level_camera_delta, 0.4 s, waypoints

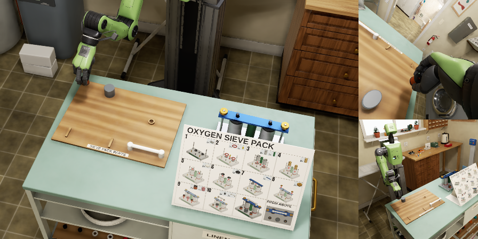R -300 1362 1295, -13 99 -7, -30 -11 -95, 22, tips 15 27 124, 25 63 126, 7 64 125, -10 42 56. Base. Camera 1500, 3 78 63, 100 -4 0

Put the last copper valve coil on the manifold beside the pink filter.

R500434500500500500485t501514496i498492498m500495498r500499501 B500500500
